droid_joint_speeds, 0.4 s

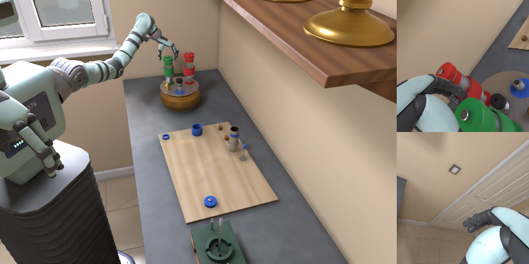R joints 124 67 -70 69 135 -121 72, 496 -261 632, 0 0 -100, 100 0 0, 81, tips 13 -10 103, 18 89 104, 3 90 105. L joints -11 63 87 62 89 -122 -1, 97 807 259, 0 -1 -100, -89 -46 1, 64, tips 12 -1 105, 20 -77 106, 6 -77 105. Torso joints 354. Base. Camera 841 -446 920, -33 71 -62, 91 42 0

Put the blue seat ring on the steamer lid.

[0.00, 0.00, 0.00, 0.00, 0.00, 0.00, 0.00, 0.00, 0.000, 0.000, 0.000, 0.000, 0.000, 0.000, 0.000, 0.000, 0.000, 0.00, 0.08, -0.07, 0.11, 0.14, -0.12, 0.26, 0.24, 0.000, -0.003, 0.000, 0.000, 0.000, 0.000, 0.000, 0.000, 0.000, 0.000, 0.000, 0.000, 0.000]
